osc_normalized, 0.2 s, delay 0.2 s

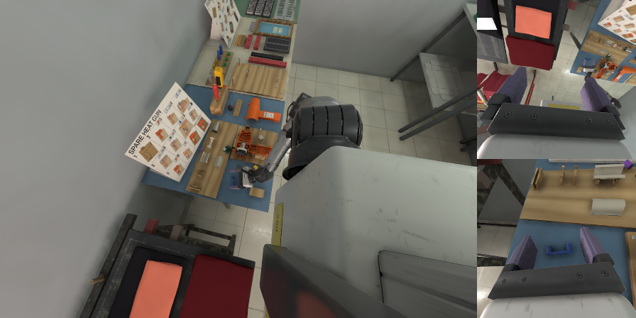R 233 -251 900, 85 15 -51, 18 -98 2, 76. L 454 118 1521, 0 0 -100, 0 -100 0, 94. Base. Head -80 69. Camera 170 -55 1711, 6 -36 -93, -98 -17 0

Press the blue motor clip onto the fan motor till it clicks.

[0.003, -0.001, -0.048, 0.000, 0.000, 0.000, -0.32, 0.000, 0.000, 0.000, 0.000, 0.000, 0.000, -1.00, 0.000, 0.000, 0.000, 0.000, 0.000]
